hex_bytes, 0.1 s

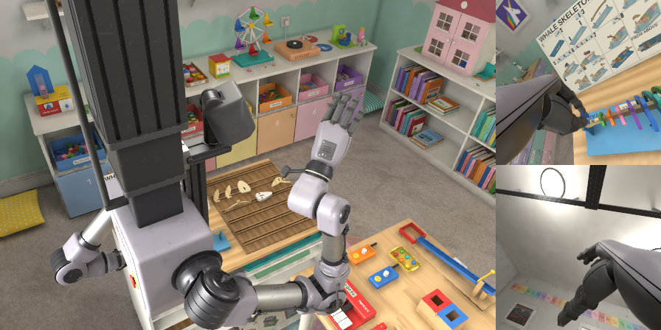R 232 533 831, 51 -4 86, -1 -100 -4, 96, tips 15 -12 123, 26 105 124, 5 106 125, -16 106 122, -40 102 103. L -336 1249 1031, -2 100 4, 67 4 -74, 0, tips 15 -35 124, 21 -56 126, 5 -45 63, -12 -43 56, -28 -41 51. Base. Camera 1388, 1 64 77, 100 -2 0

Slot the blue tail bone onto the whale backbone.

8008008008008008000008008008008008008008008008008008008008008008008147F38117F37E97FFFFF800800800800800800800800800800800800800800800800800800
